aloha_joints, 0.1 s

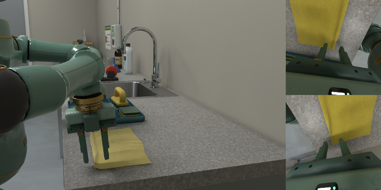R joints 80 73 -77 141 -137 108 126, 347 -279 942, 9 0 -100, 99 -6 9, 38. L joints 92 7 -89 111 117 -115 49, 360 -37 946, 9 0 -100, -99 5 -9, 38. Torso joints 299. Base. Camera 279 -926 1231, 27 94 -21, 96 -28 0
[1.608, 0.115, -1.550, 1.943, 2.049, -2.011, 0.862, 0.35, 1.398, 1.278, -1.339, 2.460, -2.386, 1.891, 2.193, 0.34, 0.299, 0.000, 0.000, 0.000]

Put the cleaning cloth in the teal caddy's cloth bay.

[1.575, 0.115, -1.559, 1.957, 1.991, -2.023, 0.892, 0.35, 1.387, 1.282, -1.375, 2.464, -2.429, 1.838, 2.213, 0.34, 0.299, 0.000, 0.000, 0.000]
